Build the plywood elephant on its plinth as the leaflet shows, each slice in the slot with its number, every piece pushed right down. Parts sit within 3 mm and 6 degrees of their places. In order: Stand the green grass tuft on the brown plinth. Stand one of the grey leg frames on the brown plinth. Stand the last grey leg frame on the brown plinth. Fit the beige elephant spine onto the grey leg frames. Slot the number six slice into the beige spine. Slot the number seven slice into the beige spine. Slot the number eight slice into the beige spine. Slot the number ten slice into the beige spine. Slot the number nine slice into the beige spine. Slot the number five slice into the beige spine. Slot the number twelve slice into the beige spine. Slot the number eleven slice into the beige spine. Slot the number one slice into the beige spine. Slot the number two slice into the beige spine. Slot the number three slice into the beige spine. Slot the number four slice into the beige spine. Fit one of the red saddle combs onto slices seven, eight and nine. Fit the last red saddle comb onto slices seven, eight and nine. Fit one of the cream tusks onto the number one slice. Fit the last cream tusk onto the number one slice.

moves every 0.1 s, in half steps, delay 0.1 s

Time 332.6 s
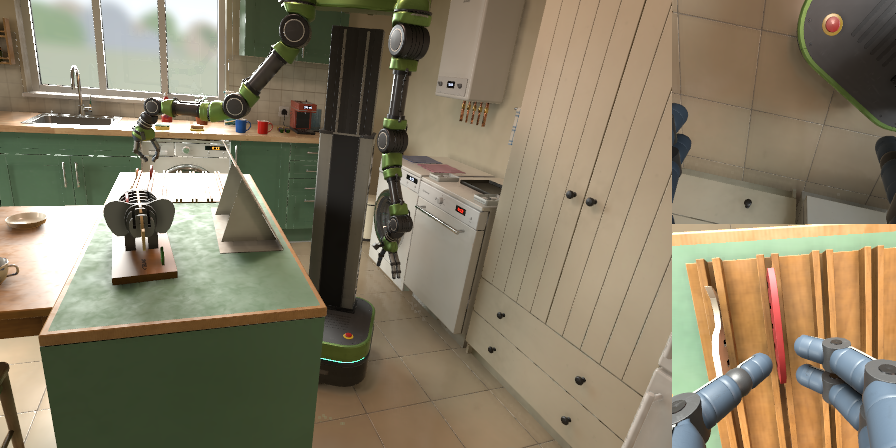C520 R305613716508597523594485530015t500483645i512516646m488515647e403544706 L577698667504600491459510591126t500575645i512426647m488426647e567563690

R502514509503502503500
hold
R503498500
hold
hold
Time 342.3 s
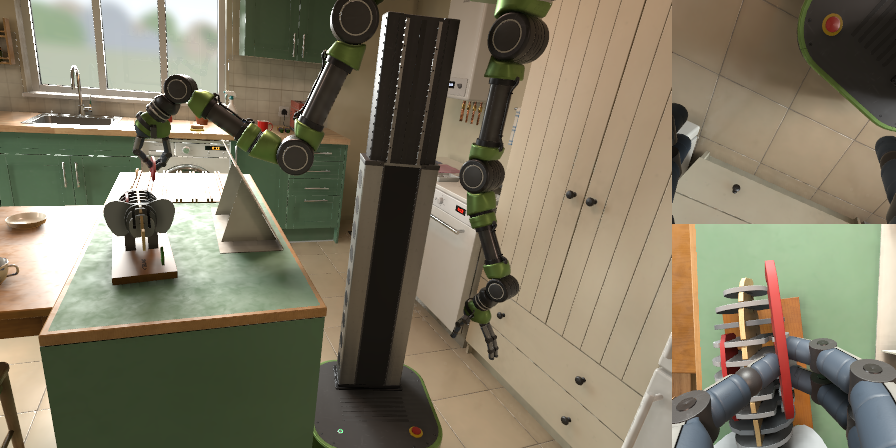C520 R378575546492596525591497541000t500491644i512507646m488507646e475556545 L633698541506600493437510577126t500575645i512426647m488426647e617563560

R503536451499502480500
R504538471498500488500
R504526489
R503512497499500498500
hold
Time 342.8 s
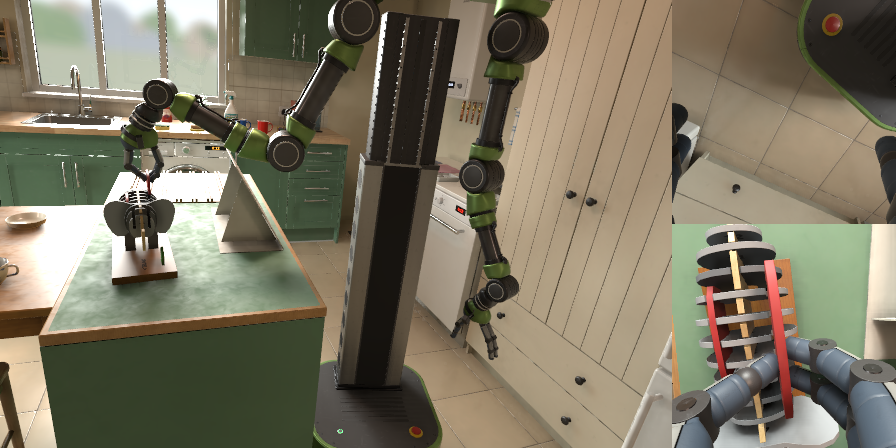C520 R378582537504597524591487540000t500490644i512507646m488507646e473555542 L633698541506600493437510577126t500575645i512426647m488426647e617563560

hold
R503500500500500503500
R503502500497500505500
R504502502496500508500
R504504502
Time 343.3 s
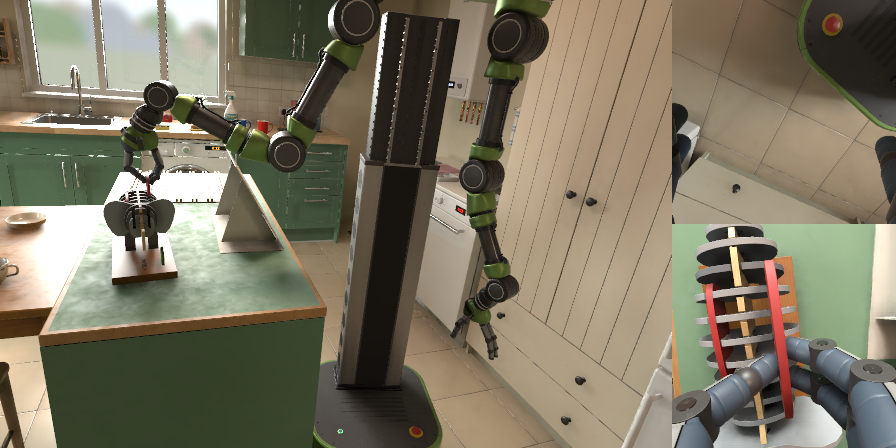C520 R378582537502597523591489540000t500490644i512507646m488507646e474556543 L633698541506600493437510577126t500575645i512426647m488426647e617563560

R504508502
R503516500500500503500
R503514500
hold
hold
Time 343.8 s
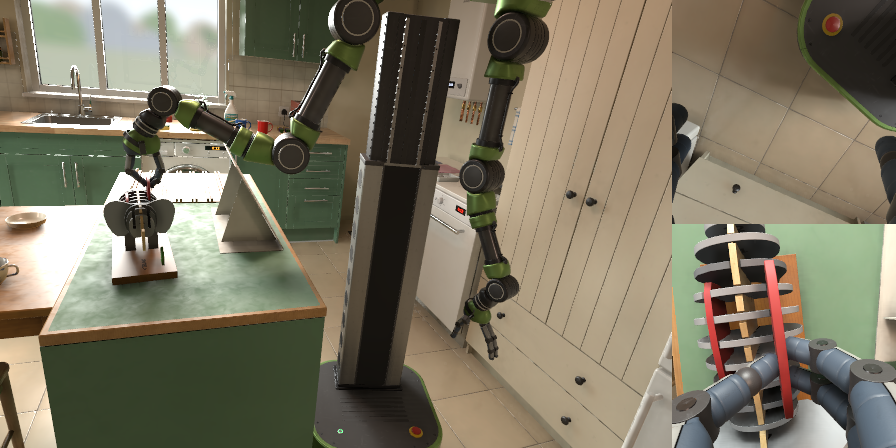C520 R379585537499597523591491540000t500490644i512507646m488507646e476557543 L633698541506600493437510577126t500575645i512426647m488426647e617563560

hold
R501506502
R501516502
R501524502498498501500
R501524502
R504524502
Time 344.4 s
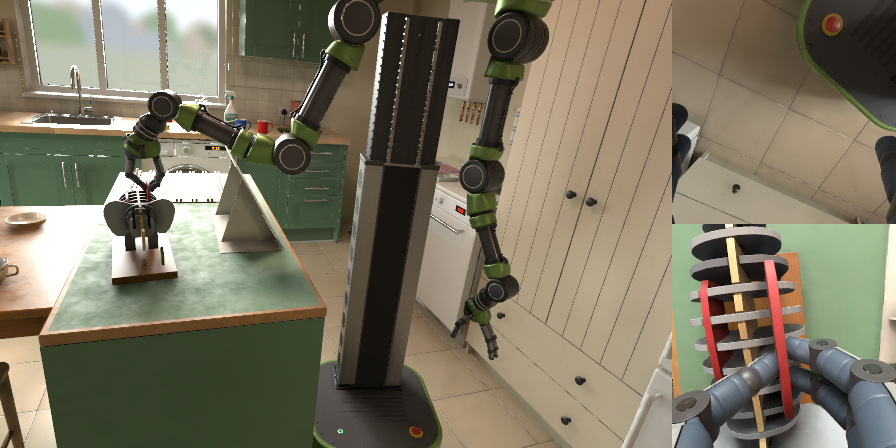C520 R378588537499597522591492541000t500490644i512507646m488507646e477557543 L633698541506600493437510577126t500575645i512426647m488426647e617563560

R504522502
R504516502
hold
hold
R501498502
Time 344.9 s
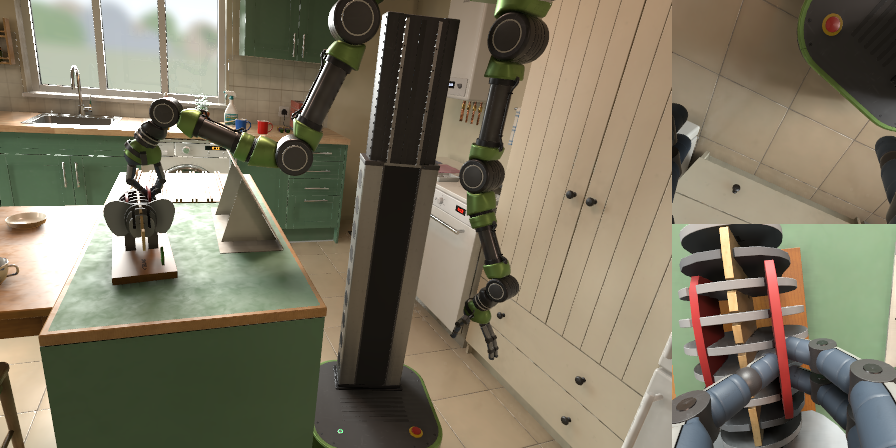C520 R379591537499597522591492541000t500490644i512507646m488507646e478557543 L633698541506600493437510577126t500575645i512426647m488426647e617563560

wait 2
R501498502t500511495i500490495m500490495
R501500502t500500499i500499500m500499500
Rt500498500i500501500m500501500
Rt500498500i500503500m500503500
R503496500t500497500i500504500m500504500
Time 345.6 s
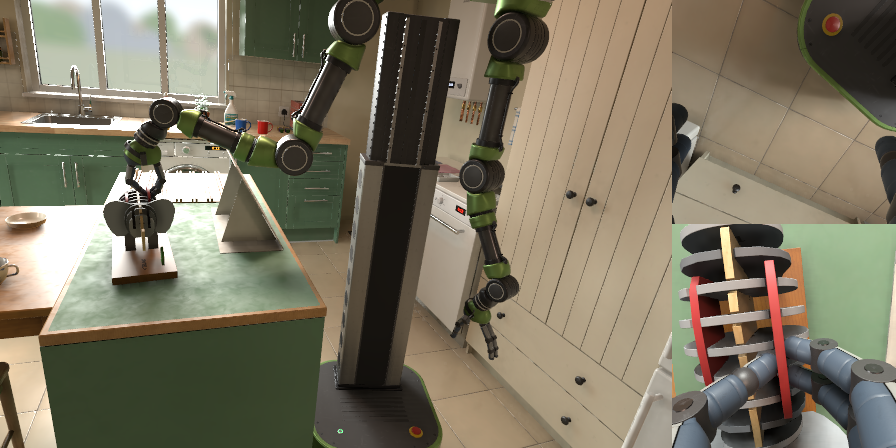C520 R378592537499597522591492541004t500487645i512509646m488509647e478557543 L633698541506600493437510577126t500575645i512426647m488426647e617563560

R503492500t500495500i500507500m500507500
R503488500
R501484502t500498501
R501482502
R503478503
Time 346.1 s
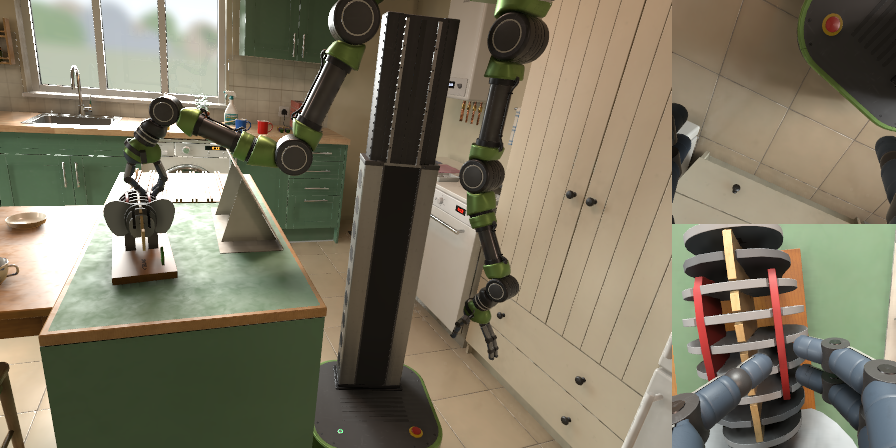C520 R378590537499597522591492541015t500483645i512516646m488516647e478557543 L633698541506600493437510577126t500575645i512426647m488426647e617563560

R506474508
R509470514
R510472521
R512478524
R511496522t500499500
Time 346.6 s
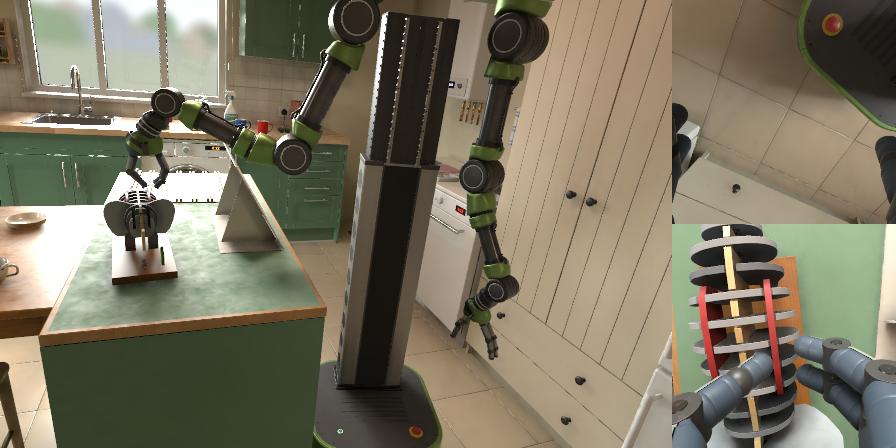C520 R380585539498597522591492541015t500483646i512516646m488516647e477557544 L633698541506600493437510577126t500575645i512426647m488426647e617563560

R509514516
R506528510
R504534505
R503526503
R503518500
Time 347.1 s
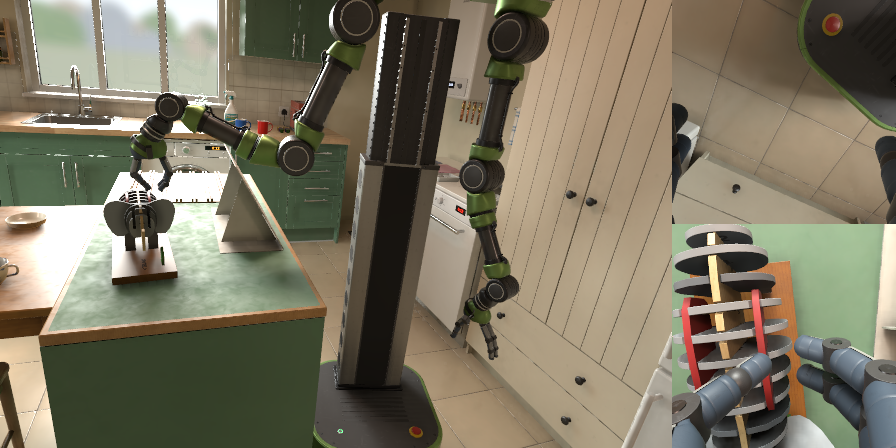C520 R381589542499597522591492541016t500483646i512516646m488516647e480558545 L633698541506600493437510577126t500575645i512426647m488426647e617563560

R501508502
hold
hold
hold
R501482502
R500464500499502498500
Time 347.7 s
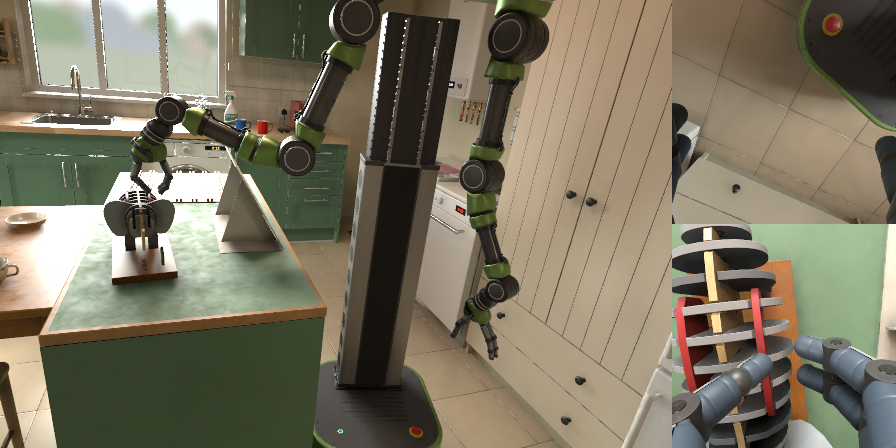C520 R381590542499597522591492541016t500483645i512516646m488516647e480558545 L633698541506600493437510577126t500575645i512426647m488426647e617563560

R492448496491506495500
R485444492482508491500
R481450490477510488500
R481460490477510488500
R485470492479510491500
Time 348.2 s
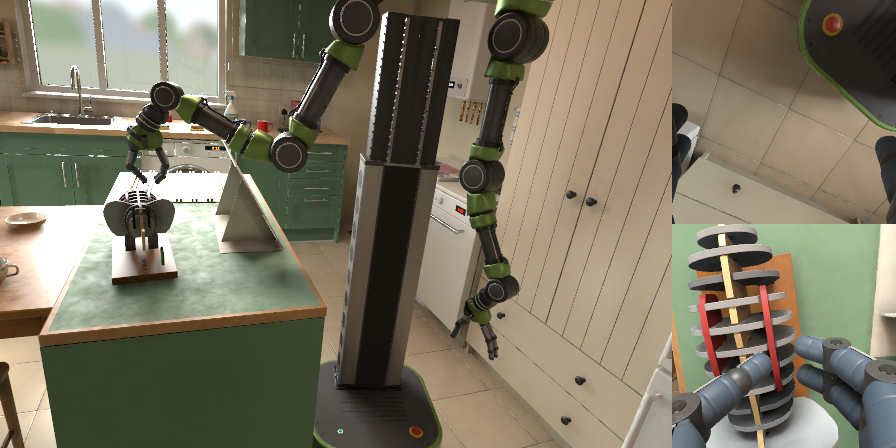C520 R378581540504599513592491537016t500483645i512516646m488516647e471555545 L633698541506600493437510577126t500575645i512426647m488426647e617563560

R489478493485508494500
hold
hold
hold
hold
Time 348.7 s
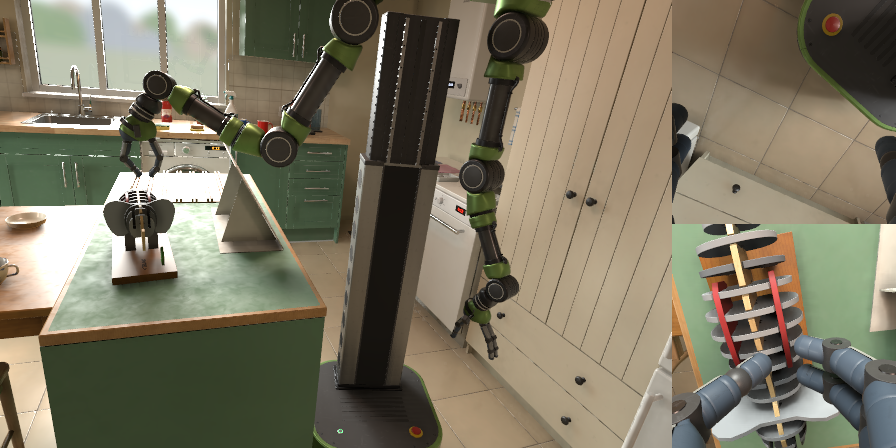C520 R376578538508600504594491534016t500483645i512516646m488516647e468553546 L633698541506600493437510577126t500575645i512426647m488426647e617563560

R501498502 B499500500
B496499501
B491498501
B486498502
B480497502
B475496503
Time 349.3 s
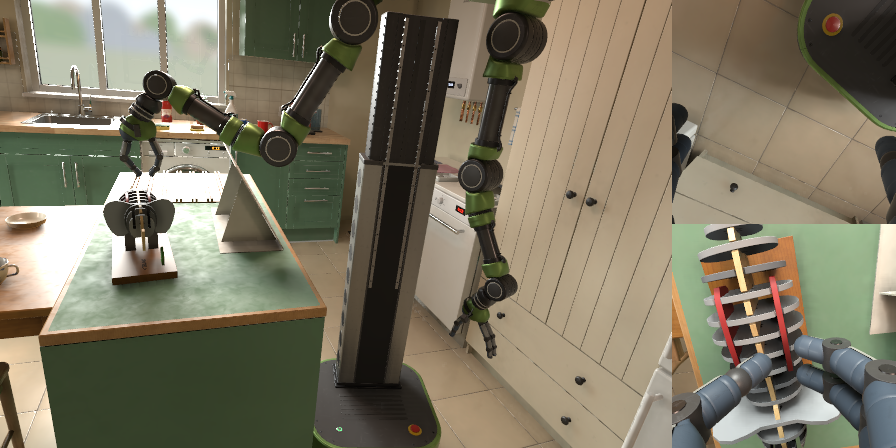C520 R375578541508600505593491535016t500483645i512516646m488516647e467553551 L632698545506600493437509577126t500575645i512426647m488426647e616563566

B470495504
B466495505
B462494506
B458493506
B453492506
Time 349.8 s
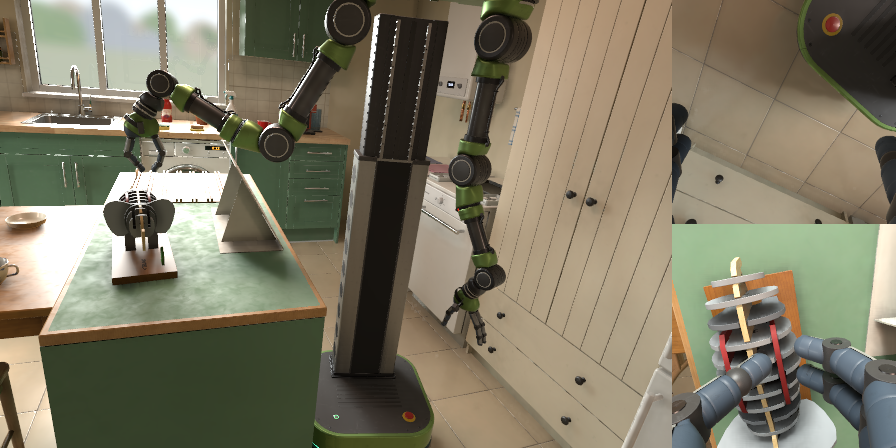C520 R372578555508600505593491536016t500483645i512516646m488516647e463553566 L628698563506600493436510576126t500575645i512426647m488426647e612563584

B449491506
B445491507
B442490508
B438490509
B436489509
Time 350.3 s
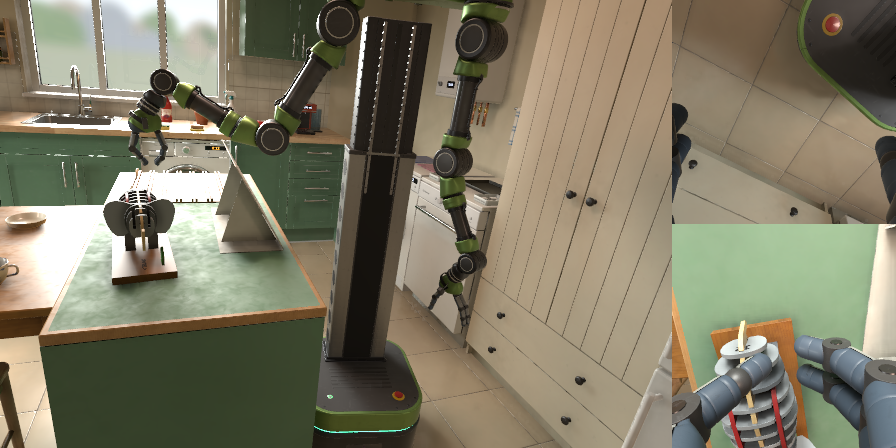C520 R365578577508600505592491538016t500483645i512516646m488516647e456553592 L621698592506600493434510574126t500575645i512426647m488426647e604563613

B433489509
B430488509
B428488510
B426487510
B425487510
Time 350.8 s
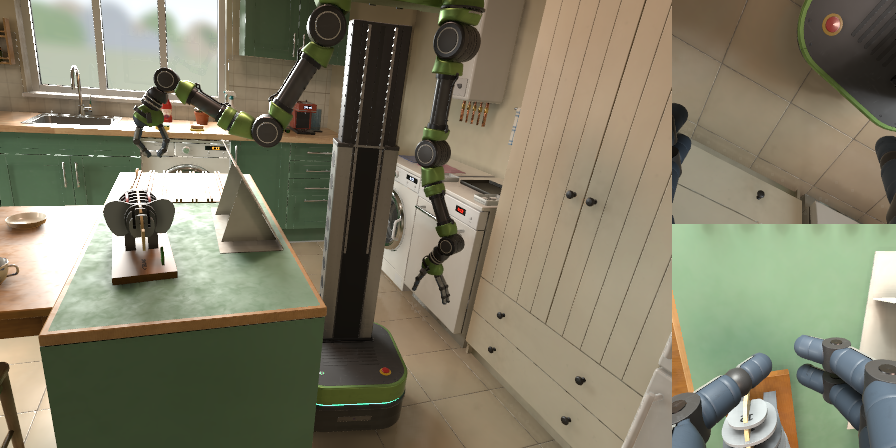C520 R356578605508600505590491542016t500483645i512516646m488516647e446553623 L612698629507600493431510572126t500575645i512426647m488426647e593563650

B423487510
B423487511
B422487511
B422487511
B422487510
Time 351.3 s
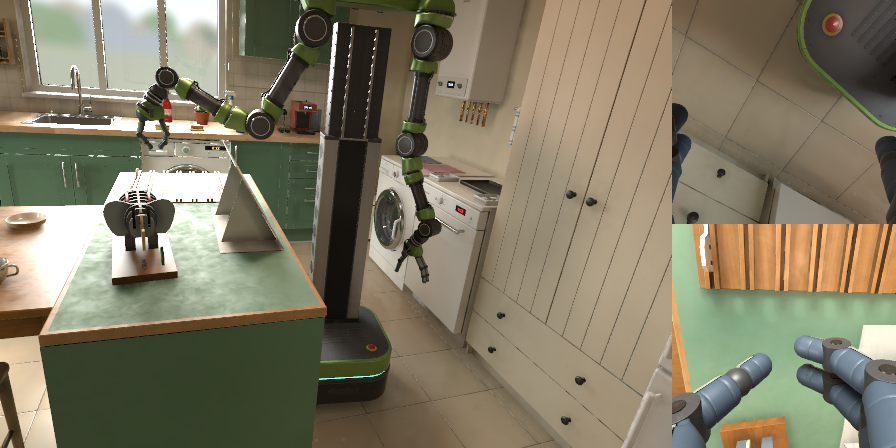C520 R343578639508600505589491545016t500483645i512516646m488516647e434553658 L598698673507600493428510569126t500575645i512426647m488426647e580563690

B423486510
B423487510
B424487511
B426488510
B428488510
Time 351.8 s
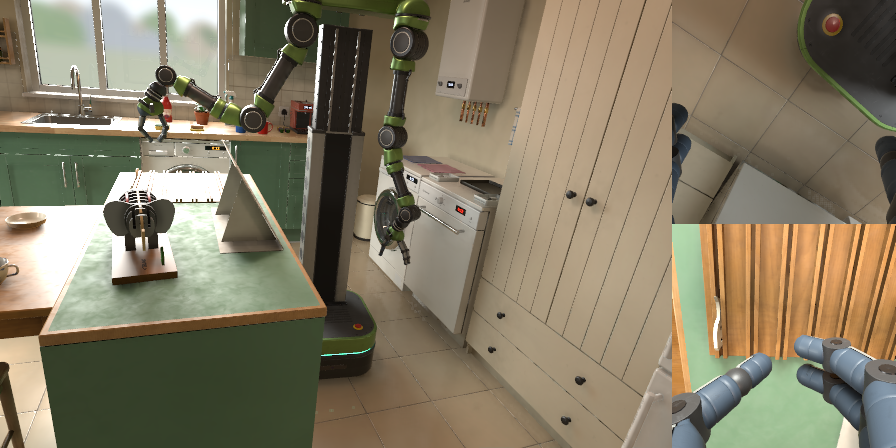C520 R332578667507600505587491548016t500483645i512516646m488516647e420553691 L585698709507600493426510567126t500575645i512426647m488426647e566563729

B430488509
B432488509
B435489509
B437490509
B441490508
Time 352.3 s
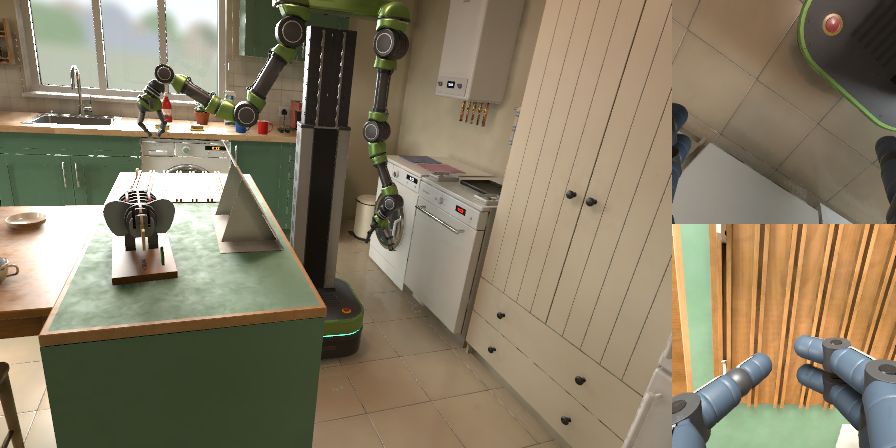C520 R320578693507600506585491551016t500483645i512516646m488516647e408553720 L572698744508600494424510564126t500575645i512426647m488426647e552563763

B444490507
B448491507
B452492507
B457493506
B461494505
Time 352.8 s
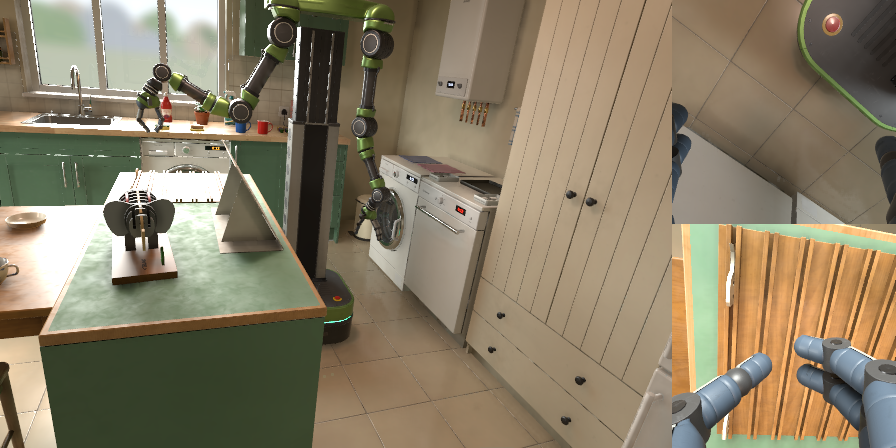C520 R310578714507600506584491553016t500483645i512516646m488516647e397553742 L560698771508600494422510562126t500575645i512426647m488426647e540563788

R503498497500500500500 B465494505
B469495504
B474496503
B479497503
B485497503
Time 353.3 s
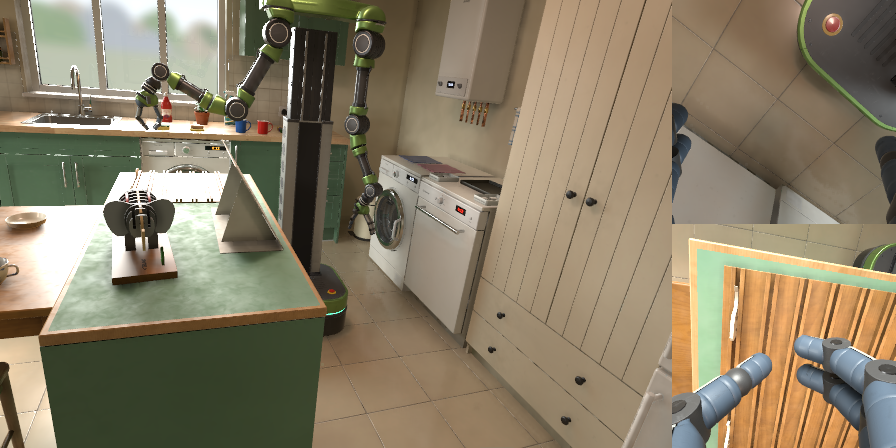C520 R303578727507600506583491555016t500483645i512516646m488516647e391553754 L553698788508600494421510561126t500575645i512426647m488426647e534563802

B490498502
B495499500
hold
hold
hold
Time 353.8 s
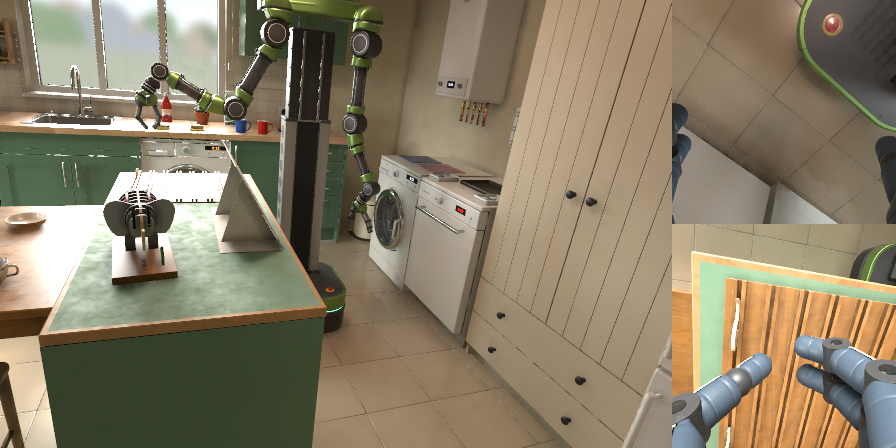C520 R302578729507600506583491555016t500483645i512516646m488516647e390553757 L552698790508600494421510561126t500575645i512426647m488426647e532563805

hold
hold
R500500503
R497512497495498497500
R492528491488498492500
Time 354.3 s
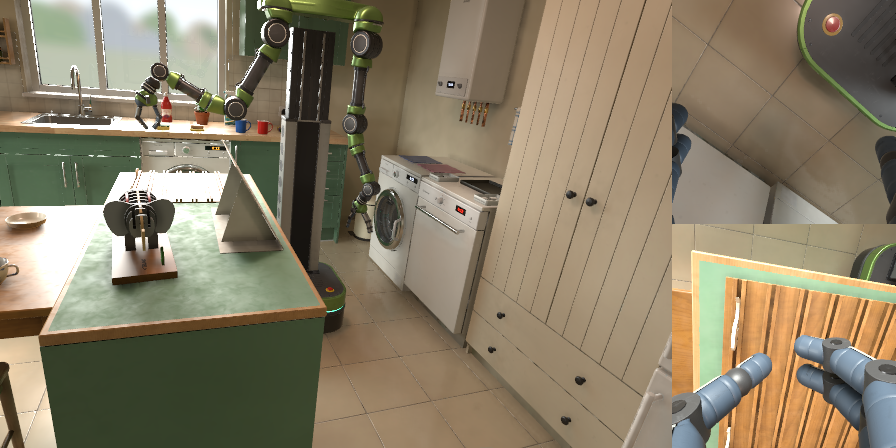C520 R302578728507600506583491555016t500483645i512516646m488516647e390553757 L552698790508600494421510561126t500575645i512426647m488426647e532563805

R485548482478498487500
R479564475472500482500
R477574472468504480500
R476578471466508479500
R475580474466512479500
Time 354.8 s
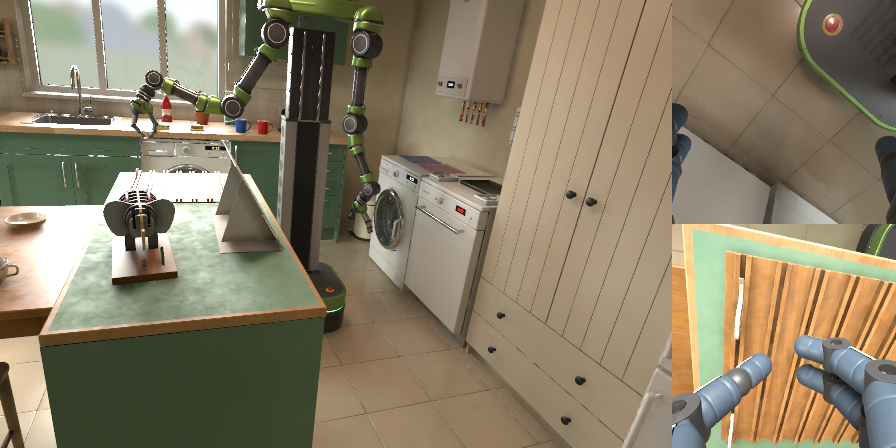C520 R299590723519598489582491556016t500483645i512516646m488516647e384550758 L552698790508600494421510561126t500575645i512426647m488426647e532563805

R475580474465516480500
R478580474468520480500
R479578475469522482500
R481570477473524483500
R485564482477522485500
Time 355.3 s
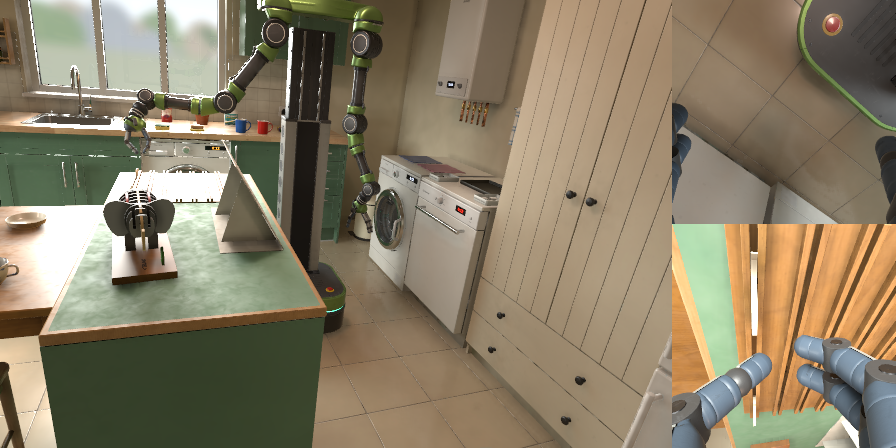C520 R294607717530588464587490548016t500483645i512516646m488516647e376545759 L552698790508600494421510561126t500575645i512426647m488426647e532563805

R488554486484518490500
R494546490489514493500
R499528496
hold
R501502502
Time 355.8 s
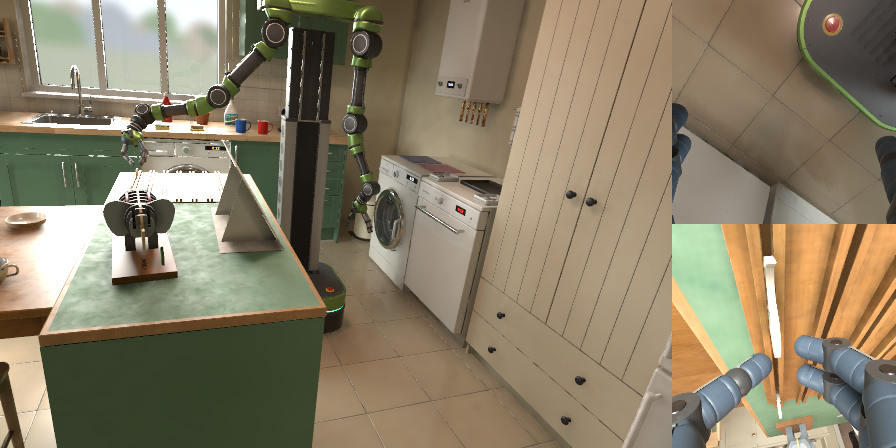C520 R291617714532582452591488539016t500483645i512516646m488516647e371541759 L552698790508600494421510561126t500575645i512426647m488426647e532563805

hold
hold
hold
R502500499
R500504497
R500516497
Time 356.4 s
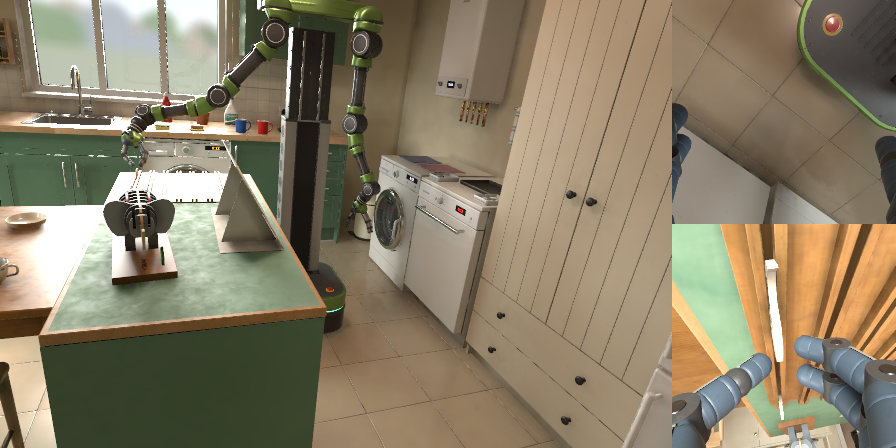C520 R291618713531582452591488539016t500483645i512516646m488516647e370541759 L552698790508600494421510561126t500575645i512426647m488426647e532563805

R500530497
R500536500
R501536502
R501522502
hold
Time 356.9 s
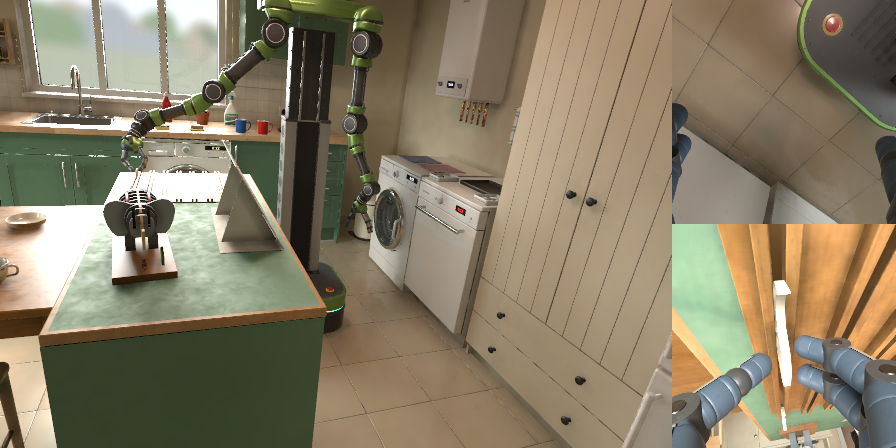C520 R291624713531582452591488539016t500483645i512516646m488516647e365535758 L552698790508600494421510561126t500575645i512426647m488426647e532563805

hold
hold
Rt500504500i500496500m500495500
Rt500505500
Rt500505500i500496500m500495500
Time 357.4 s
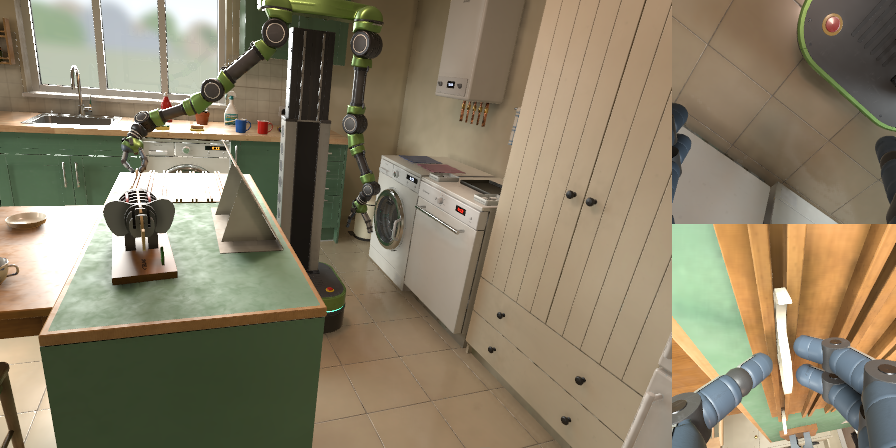C520 R291625713531582452591488539011t500485646i512514646m488513647e364535758 L552698790508600494421510561126t500575645i512426647m488426647e532563805

Rt500505500i500495500m500494500
Rt500505500m500494500
Rt500505500i500495500m500494500
Rt500501499i500499500m500498499
Rt500510495i500493497m500492496
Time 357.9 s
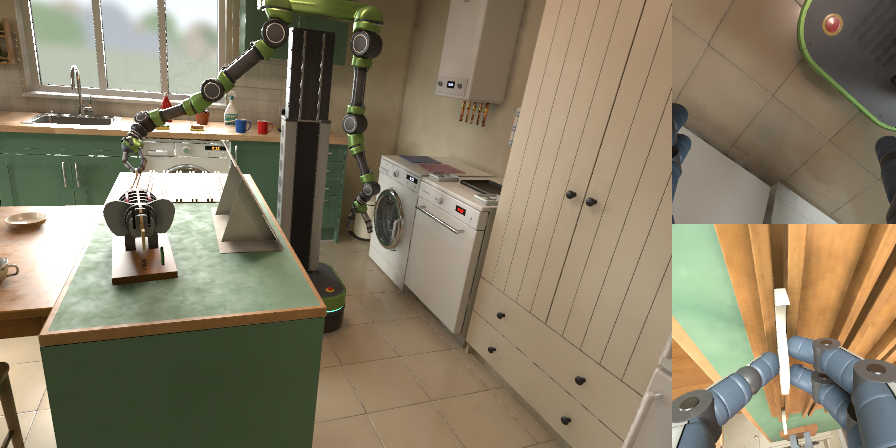C520 R291625713531582452591488539003t500489646i512510647m488509648e364535758 L552698790508600494421510561126t500575645i512426647m488426647e532563805

Rt500519489i500486493m500485492
Rt500525485i500481490m500480489
Rt500523487i500482491
R501492502
R501486502
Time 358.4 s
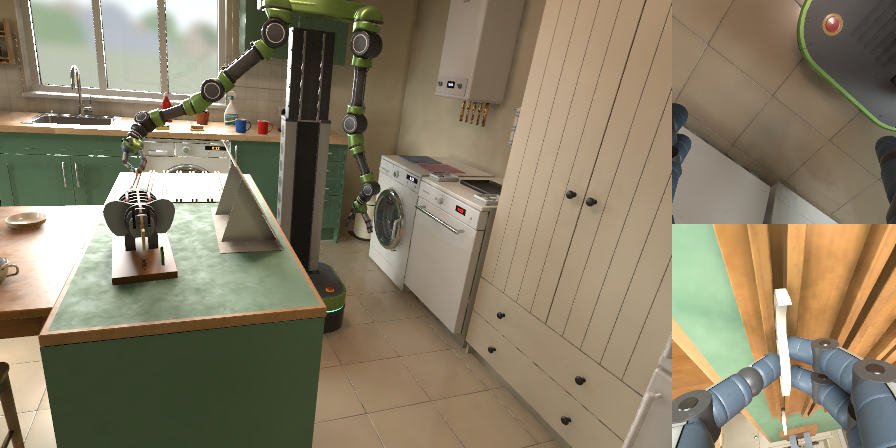C520 R291625713531582452591488539000t500491644i512509646m488508647e365535758 L552698790508600494421510561126t500575645i512426647m488426647e532563805

R501480502
R503472500
R501458502503494503500
R501444502507488505500
R498442501513478513500
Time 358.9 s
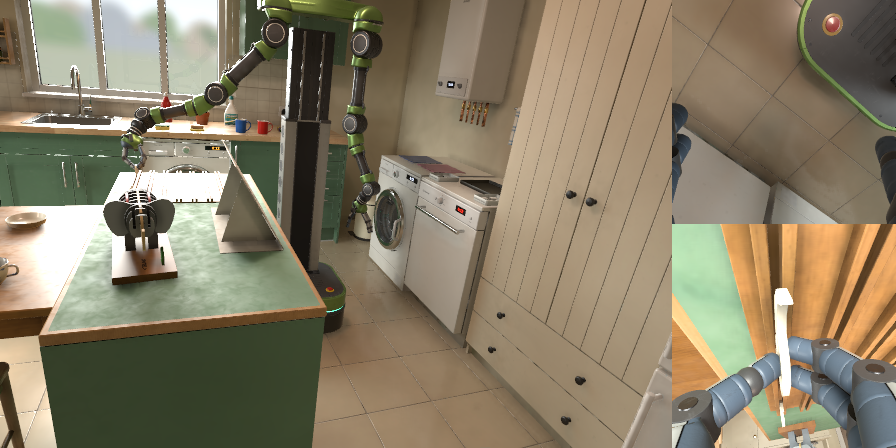C520 R291617713531584455590489543000t500491644i512509646m488508646e369540759 L552698790508600494421510561126t500575645i512426647m488426647e532563805

R498452501518472516500
R496466501521466519500
R497474503523464518500
R496478501524462519500
R496478501524462519500
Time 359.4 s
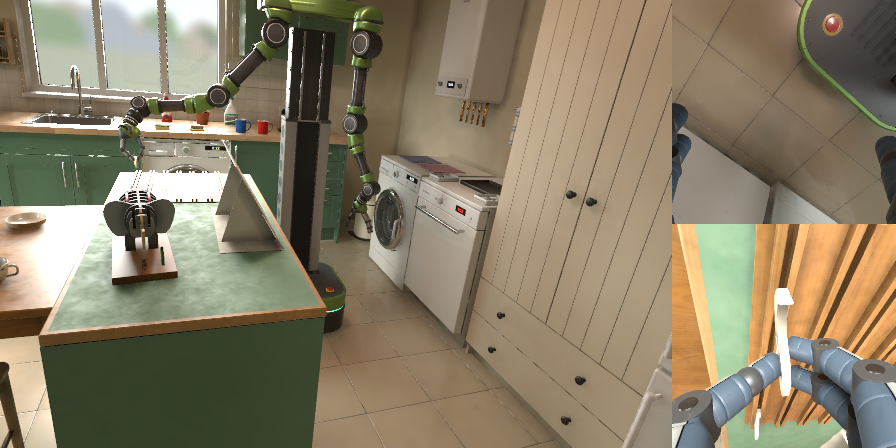C520 R290611714529592475579492560000t500491644i512509646m488508646e371540756 L552698790508600494421510561126t500575645i512426647m488426647e532563805

R494478502524460519500
R497478503523460518500
R497478503523460518500
R497480503523462518500
R497480503523462518500
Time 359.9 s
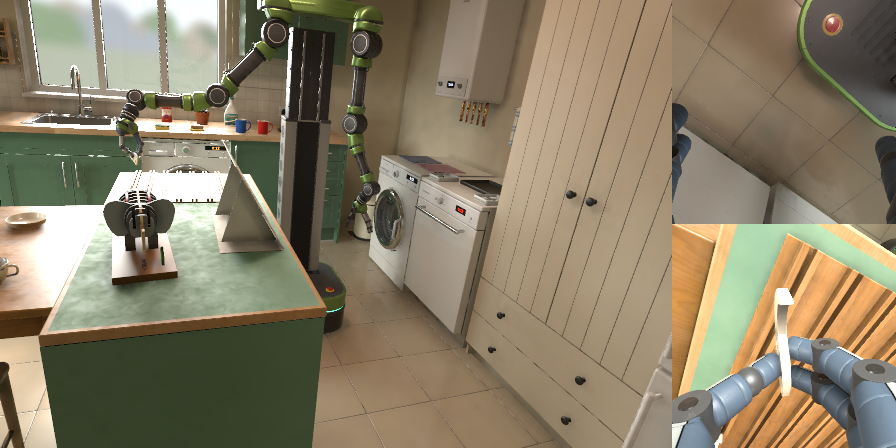C520 R288607715520598498560490579000t500491644i512509646m488508646e371540752 L552698790508600494421510561126t500575645i512426647m488426647e532563805

R498480504523462518500
R497480503523460518500
R497480503521460516500
R497480503523460515500
R498480504523462515500
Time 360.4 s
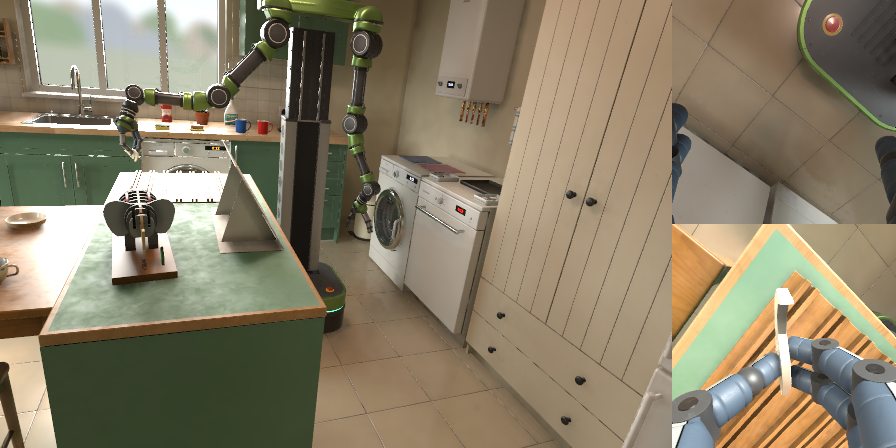C520 R287603715505598518537482591000t500491644i512509646m488508646e373540749 L552698790508600494421510561126t500575645i512426647m488426647e532563805

R498480504523460515500
R498480504523460515500
R498480504523460515500t500521489i500481491
R498482504524460513500
R497482505523460512500
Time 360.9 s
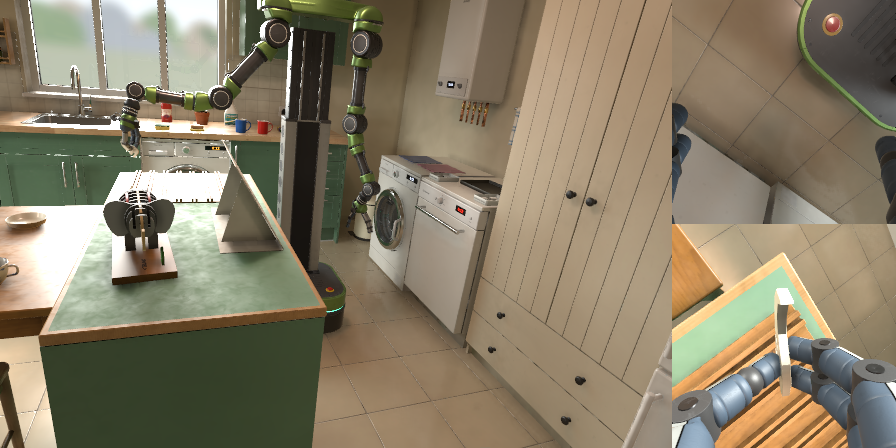C520 R286599716487593533513468594000t500491644i512509646m488508646e376542746 L552698790508600494421510561126t500575645i512426647m488426647e532563805

R498480504523460512500
R497480505523460512500
R497480505525460511500
R498482507525460511500
R498482507526460509500
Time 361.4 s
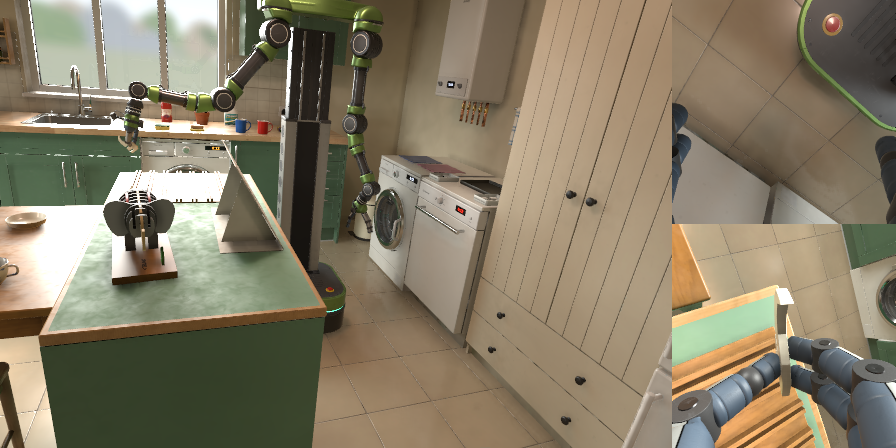C520 R284596717468585542489452587000t500491644i512509646m488508646e379544745 L552698790508600494421510561126t500575645i512426647m488426647e532563805

R498482507525460508500
R497480505525460508500
R497482505524460506500
R496482508526460507500
R496480508525460505500
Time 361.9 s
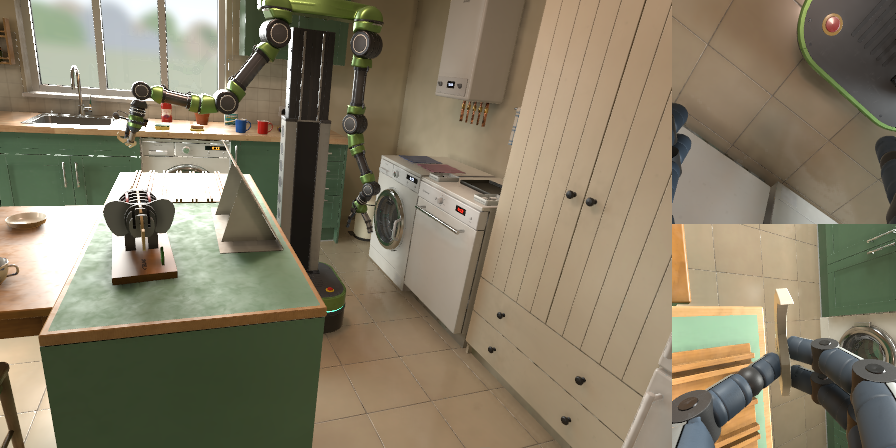C520 R283592718450574545468436570000t500491644i512509646m488508646e382546744 L552698790508600494421510561126t500575645i512426647m488426647e532563805

R496480508527460504500
R497480505527460504500
R496482508527460504500
R495482507527460504500
R495480509527460501500
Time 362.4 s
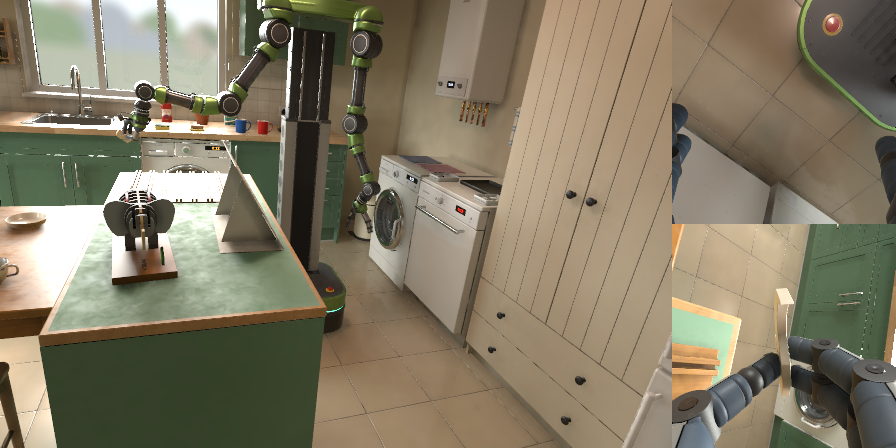C520 R281588719435564541452424544000t500491644i512509646m488508646e385548744 L552698790508600494421510561126t500575645i512426647m488426647e532563805

R495480509528460500500
R495480509528460500500
R495482509528462500500
R496480508529462497500i500481490
R495480509529462497500
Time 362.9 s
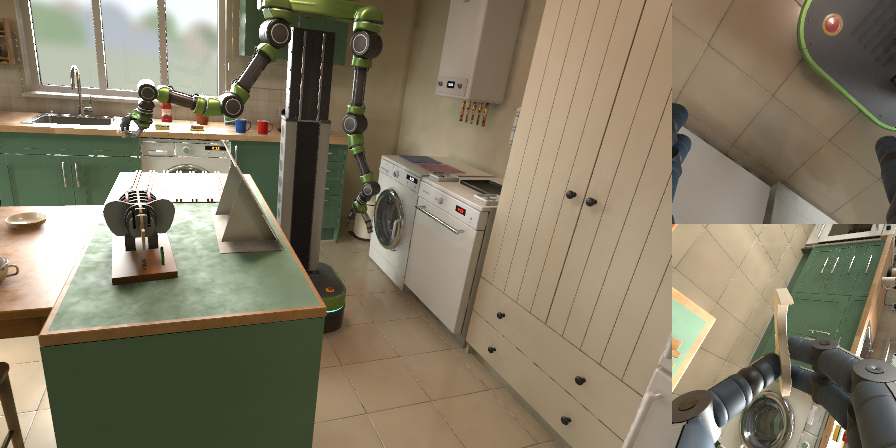C520 R280584721425557533443418513000t500491644i512509646m488508646e387549745 L552698790508600494421510561126t500575645i512426647m488426647e532563805

R494480508530462496500
R494480508530464496500
R494478508530464493500
R494478508532466491500
R493480511531466490500
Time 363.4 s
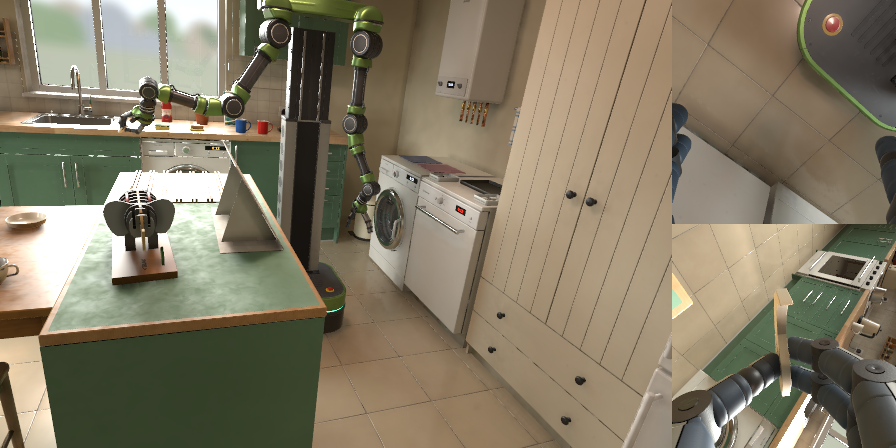C520 R278580722420555524441422478000t500491644i512508646m488508646e388549745 L552698790508600494421510561126t500575645i512426647m488426647e532563805

R492480509531466490500
R492478509532466489500
R492478509534466487500
R492478509532468486500
R492478509534470485500
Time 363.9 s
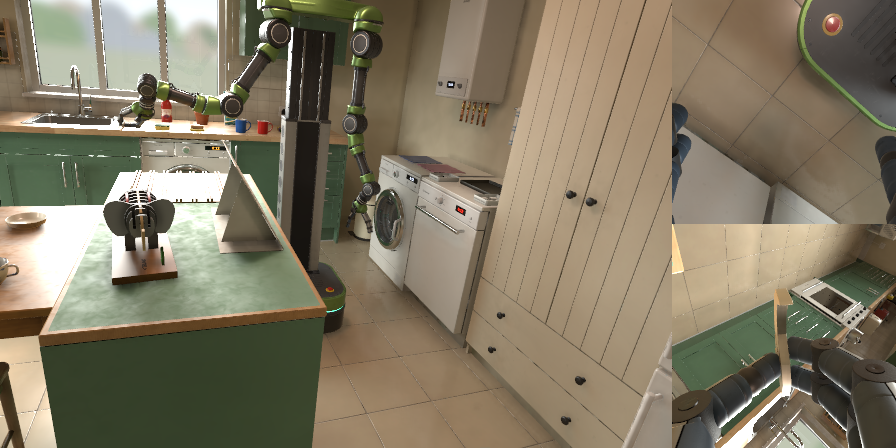C520 R276576723420557516444436447000t500491644i512508646m488508646e386548745 L552698790508600494421510561126t500575645i512426647m488426647e532563805

R492478509533470483500
R491478511534472482500
R491476511531474481500
R492478509530478483500
R494482508526480484500
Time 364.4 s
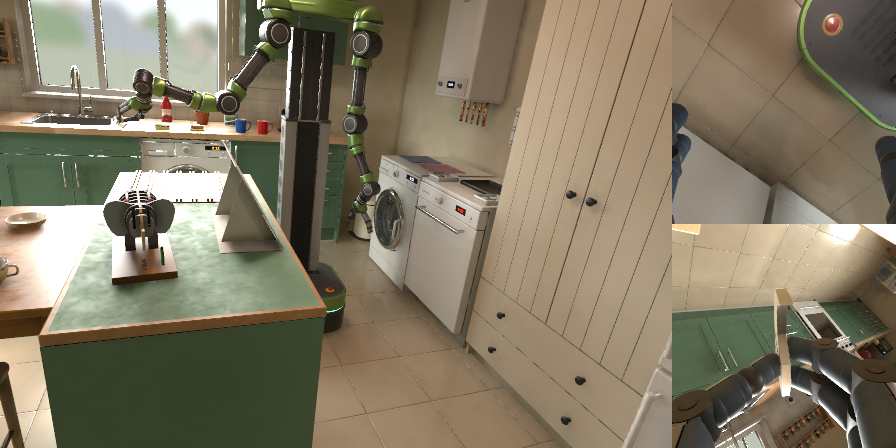C520 R274572725425564515450459423000t500491644i512508646m488508646e382546743 L552698790508600494421510561126t500575645i512426647m488426647e532563805

R494486505519486489500t500520490m500480490
R498490504514490491500
R500494503
hold
hold
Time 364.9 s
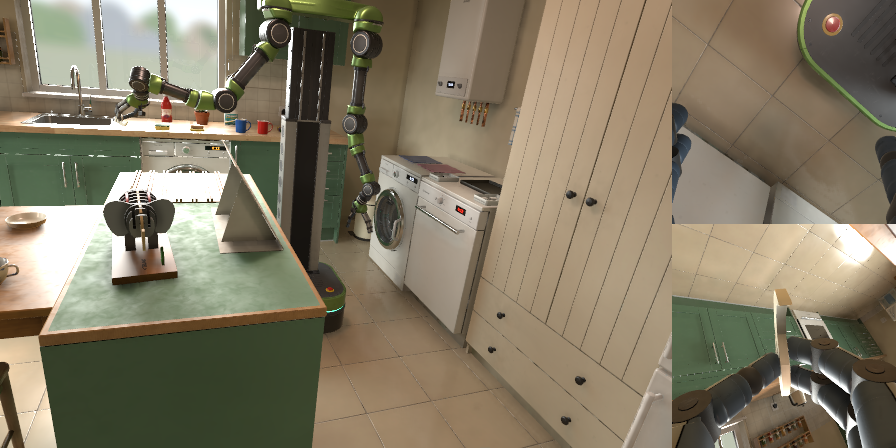C520 R273570725428567516454470416000t500491644i512508646m488508646e380544741 L552698790508600494421510561126t500575645i512426647m488426647e532563805

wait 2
B503501499
B506502499
B509503498
B512504498
B516505497
